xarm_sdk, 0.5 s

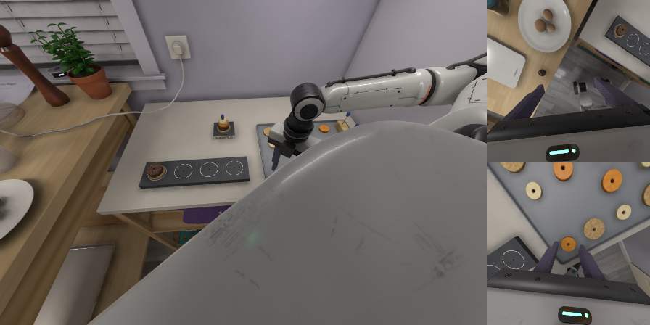R 273 -360 48, 0 0 -100, -98 -22 0, 52. L 428 241 317, 0 0 -100, 0 -100 0, 128. Base. Head -42 53. Camera 125 -50 516, 45 -40 -80, -67 -74 0
right.set_servo_cartesian([273.3, -360.5, 47.6, -179.8, 0.0, -77.4])
right.set_gripper_position(346)
left.set_servo_cartesian([427.6, 241.5, 317.0, 179.9, 0.0, 0.1])
left.set_gripper_position(850)
base.move(0.0, 0.0, 0.0)
head.move(-42.0, 53.0)

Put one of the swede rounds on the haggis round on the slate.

right.set_servo_cartesian([274.0, -361.1, 27.8, -179.9, 0.0, -77.4])
left.set_servo_cartesian([427.5, 241.4, 317.0, 179.9, 0.0, 0.1])
base.move(-0.1, 0.0, 0.0)
head.move(-41.9, 53.0)
